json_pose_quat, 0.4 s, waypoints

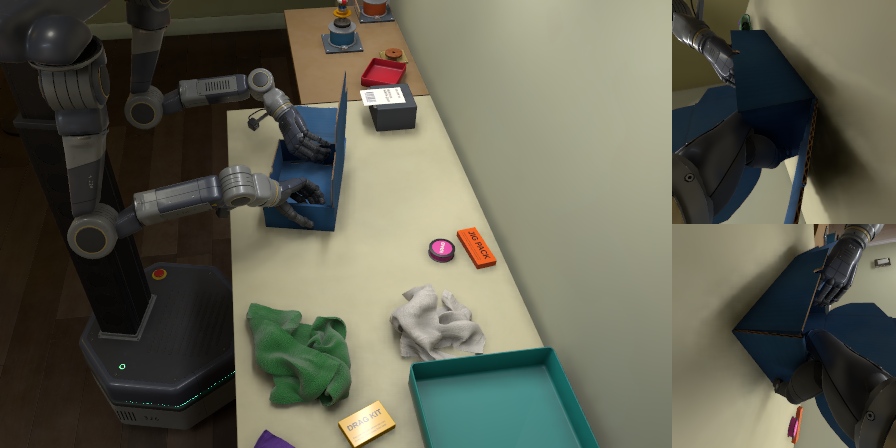R 487 -119 27, 66 -6 -75, 4 100 -5, 23, tips 14 29 123, 20 68 124, 4 66 125, -12 64 122, -28 66 109. L 487 111 30, 82 5 -58, -4 100 2, 0, tips 12 -40 125, 23 -52 125, 3 -52 124, -12 -52 122, -28 -51 109. Base. Camera 652 -1178 1034, -7 72 -69, 99 10 0
{"right": {"position": [0.487, -0.119, 0.027], "rotation": [0.355, 0.012, 0.935, -0.029], "gripper": 0.023, "thumb": [0.014, 0.029, 0.123], "index": [0.020, 0.068, 0.124], "middle": [0.004, 0.066, 0.125], "ring": [-0.012, 0.064, 0.122], "little": [-0.028, 0.066, 0.109]}, "left": {"position": [0.487, 0.111, 0.030], "rotation": [0.460, -0.012, 0.888, 0.020], "gripper": 0.000, "thumb": [0.012, -0.040, 0.125], "index": [0.023, -0.052, 0.125], "middle": [0.003, -0.052, 0.124], "ring": [-0.012, -0.052, 0.122], "little": [-0.028, -0.051, 0.109]}, "base": [0.000, 0.000, 0.000]}

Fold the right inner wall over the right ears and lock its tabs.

{"right": {"position": [0.489, -0.125, 0.023], "rotation": [0.308, -0.004, 0.951, 0.016], "gripper": 0.006, "thumb": [0.018, 0.047, 0.117], "index": [0.020, 0.056, 0.122], "middle": [0.004, 0.061, 0.123], "ring": [-0.013, 0.064, 0.122]}, "left": {"position": [0.490, 0.112, 0.020], "rotation": [0.471, -0.009, 0.882, 0.014], "thumb": [0.019, -0.073, 0.109], "index": [0.020, -0.039, 0.119], "middle": [0.005, -0.045, 0.121], "ring": [-0.012, -0.049, 0.120], "little": [-0.027, -0.050, 0.109]}}
